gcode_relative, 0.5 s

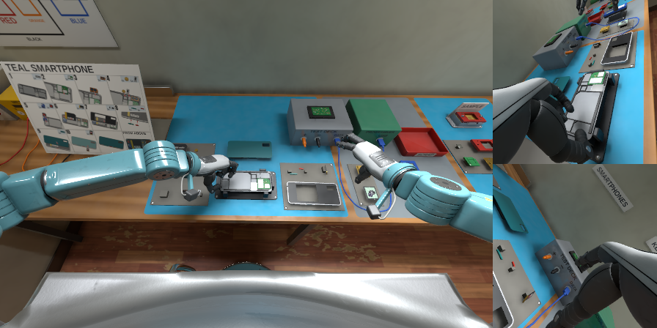R 434 -295 127, 44 -6 -90, 85 36 39, 96, tips 15 -12 123, 21 106 124, 4 106 125. L 400 67 57, -12 -16 -98, -71 70 -3, 21, tips 17 -22 107, 17 -72 108, 6 -44 74. Base. Head 0 58. Camera 138 0 586, 53 0 -85, 0 -100 0

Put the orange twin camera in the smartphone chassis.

T2 G91 G1 X-3.2 Y56.8 Z-4.8 A-2.9 B3.2 C-19.9 S20.7
